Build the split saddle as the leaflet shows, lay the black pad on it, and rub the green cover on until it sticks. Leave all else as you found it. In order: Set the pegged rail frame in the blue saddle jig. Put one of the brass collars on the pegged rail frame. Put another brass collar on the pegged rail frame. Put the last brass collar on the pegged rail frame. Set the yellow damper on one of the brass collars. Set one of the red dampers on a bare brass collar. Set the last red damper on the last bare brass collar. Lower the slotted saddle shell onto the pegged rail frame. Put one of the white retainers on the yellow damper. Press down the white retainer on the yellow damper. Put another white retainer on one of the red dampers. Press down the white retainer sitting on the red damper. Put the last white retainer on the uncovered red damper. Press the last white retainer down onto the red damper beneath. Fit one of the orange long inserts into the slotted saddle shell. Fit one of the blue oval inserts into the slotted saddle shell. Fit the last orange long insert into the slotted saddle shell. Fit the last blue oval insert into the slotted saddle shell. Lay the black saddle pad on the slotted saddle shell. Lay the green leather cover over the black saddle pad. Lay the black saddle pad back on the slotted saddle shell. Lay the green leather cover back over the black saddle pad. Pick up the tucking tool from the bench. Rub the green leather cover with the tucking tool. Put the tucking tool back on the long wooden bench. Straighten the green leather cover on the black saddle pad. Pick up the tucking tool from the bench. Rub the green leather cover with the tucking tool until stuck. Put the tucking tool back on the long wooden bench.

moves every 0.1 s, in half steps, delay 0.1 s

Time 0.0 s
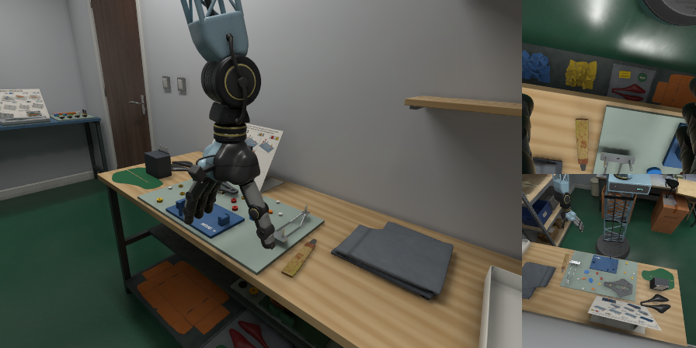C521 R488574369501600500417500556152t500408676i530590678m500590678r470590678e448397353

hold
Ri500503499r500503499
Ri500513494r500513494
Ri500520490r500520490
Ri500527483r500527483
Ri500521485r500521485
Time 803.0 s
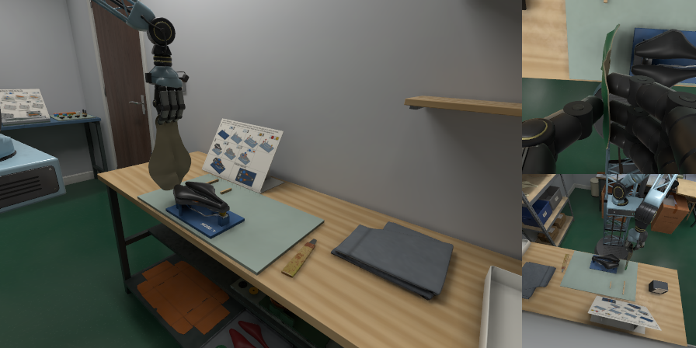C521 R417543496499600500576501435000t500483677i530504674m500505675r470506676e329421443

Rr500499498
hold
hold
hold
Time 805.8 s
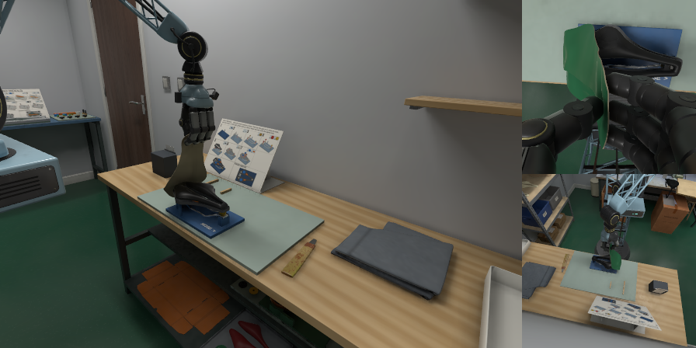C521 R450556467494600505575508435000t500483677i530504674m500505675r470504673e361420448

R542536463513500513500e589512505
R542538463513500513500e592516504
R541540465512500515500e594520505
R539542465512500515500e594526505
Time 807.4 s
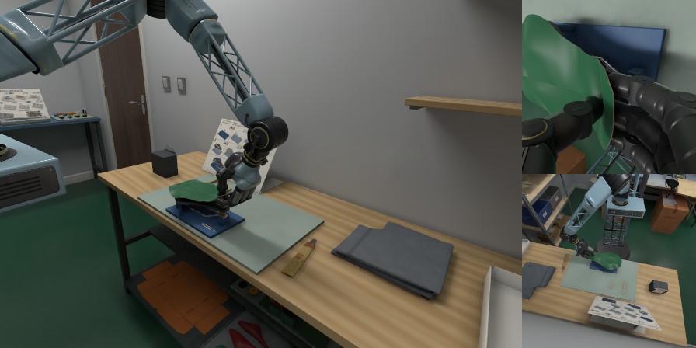C521 R478595442456582537562557446000t500483677i530504674m500505674r470504673e435453446

R511508490502502501500
R506504494
hold
hold
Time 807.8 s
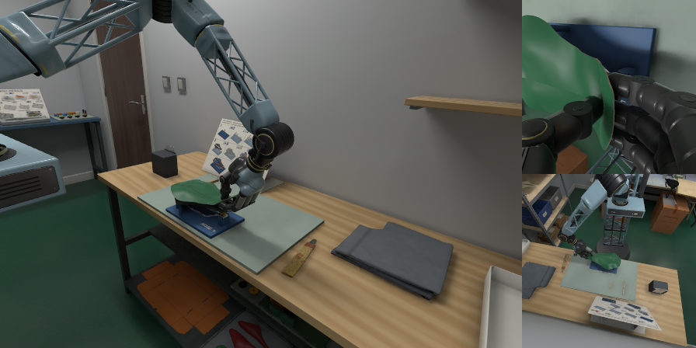C521 R480597441456581538561558446000t500483677i530504674m500505674r470504673e438455445

hold
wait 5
Rt500503499i500501500m500493497r500501501
Rt500491504i500518507m500507504r500516506
Rt500469507i500549511m500538511r500561511
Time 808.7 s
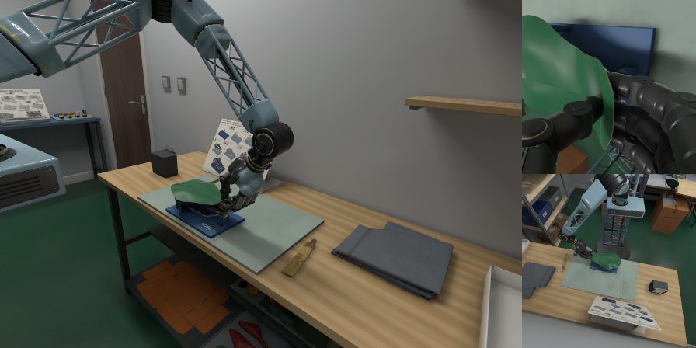C521 R480597441456581538561558446000t500482677i530505674m500505675r470505674e438455445

Rt500443504i500593497m500569508r500588500
Rt500436496i500591483m500573499r500591481
Rm500550492r500557478
Rt500474493m500524493r500527486
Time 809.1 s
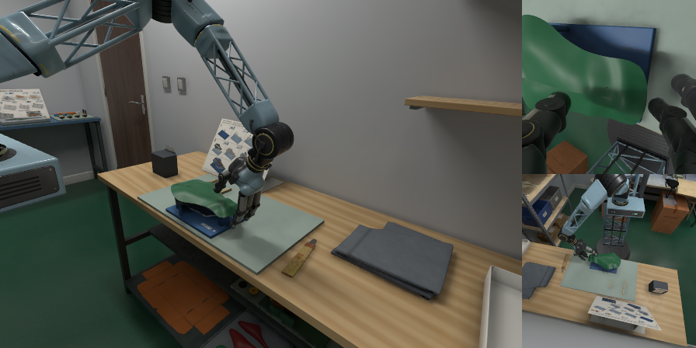C521 R480597441456581538561558446126t500426682i530600674m500576683r470600673e438455445

Rt500486495i500516489r500513491
Ri500512490r500511492
Rt500497498
Rt500499499i500504497
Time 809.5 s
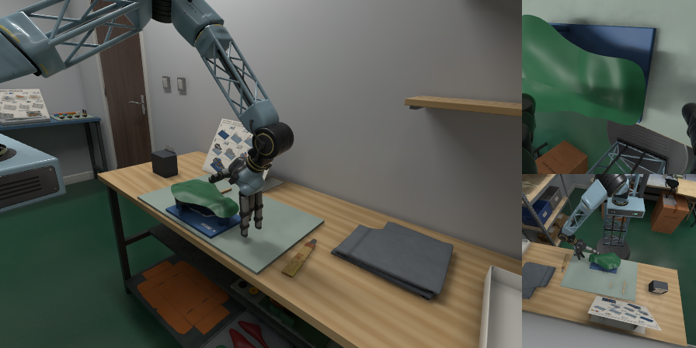C521 R480597441456581538561558446152t500407676i530621660m500590678r470622659e438455445

hold
R500500500500498500500t500500499i500504496m500499500
R509500496498492499500t500504500m500496500
R523500491497484498500t500507500m500493500
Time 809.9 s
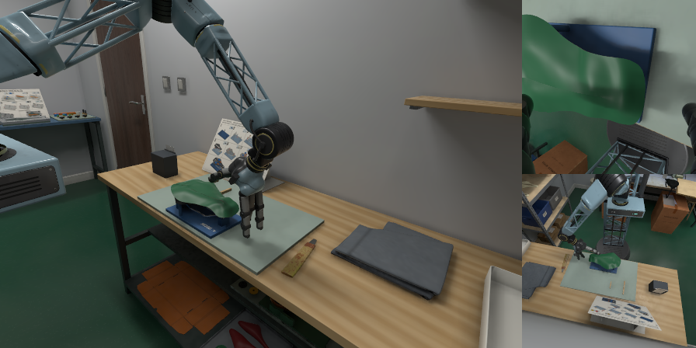C521 R480597441456581538562558447152t500408676i530624657m500589678r470624657e438455445

R529500488498476496500t500509500m500491500
R526502488496470495500t500510500m500490500e504520512
R523502491497466493500t500510500m500490500e498520518
R521502492497464493500t500508500m500490500
